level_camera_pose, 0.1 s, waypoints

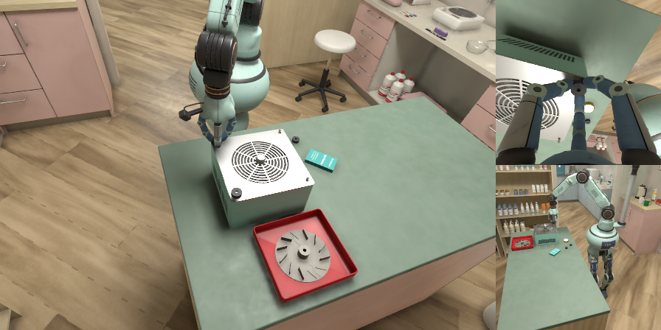R -44 557 602, 0 100 0, -8 0 100, 19, tips 0 -17 147, 17 7 146, -14 10 146. Base. Camera 1560, 5 74 67, 100 -7 0
R489639400500600500492500600019t500500500i500500500m500500500 B500500500

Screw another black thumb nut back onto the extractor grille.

R489639400500600500496500600005t500514493i482494491m513486491
